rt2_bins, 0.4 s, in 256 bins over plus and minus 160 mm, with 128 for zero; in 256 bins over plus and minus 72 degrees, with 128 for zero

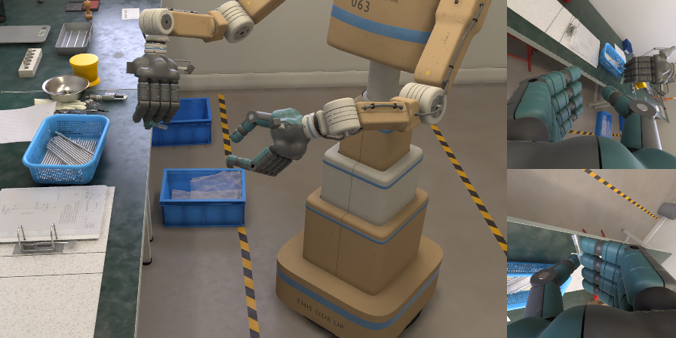R 694 -327 956, 38 27 -89, 33 85 40, 1, tips 0 -35 184, 43 -8 168, 14 -8 168, -14 -8 168, -43 -8 168. L 707 12 1010, 39 -79 -48, -44 -61 66, 38, tips 0 34 180, 43 -30 183, 14 -30 183, -14 -30 183, -43 -30 183. Camera 1769 927 1905, -64 -53 -56, -65 76 2

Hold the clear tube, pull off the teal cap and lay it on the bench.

0 157 176 170 163 132 100 255 128 128 128 128 128 128 128 128 128 128 128 128 128 128 128 129 73 140 103 110 130 194 128 128 128 128 128 128 128 128 128 128 128 128 128 128 128
